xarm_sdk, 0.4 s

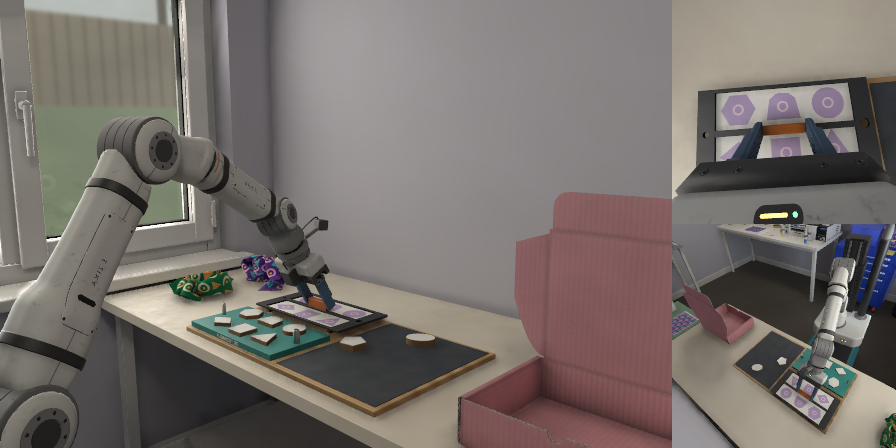R 728 82 44, 48 -7 -88, -13 -99 1, 59. Camera -224 -756 417, 76 63 -16, 64 -77 -1
arm.set_servo_cartesian([727.6, 82.3, 44.3, 179.2, -28.8, -7.0])
arm.set_gripper_position(460)

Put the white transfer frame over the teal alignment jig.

arm.set_servo_cartesian([722.9, 83.3, 65.0, 179.2, -28.8, -7.1])
arm.set_gripper_position(401)
